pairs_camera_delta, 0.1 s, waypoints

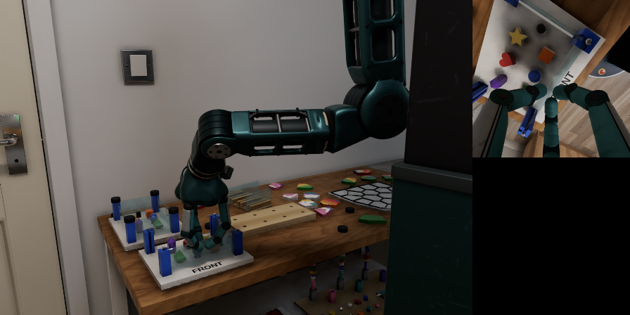R -66 167 720, -1 96 28, 49 25 -83, 9, tips 0 -16 152, 10 6 150, -10 6 151. Base. Camera 381, -3 -98 -22

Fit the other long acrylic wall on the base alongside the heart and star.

position x=+0 y=-23 z=-2 grip=+5 thumb thumb_x=+0 thumb_y=+0 thumb_z=+0 index index_x=+2 index_y=+1 index_z=+1 middle middle_x=-3 middle_y=+2 middle_z=+1 | base forward=+0 left=+0 turn_left=+0.0
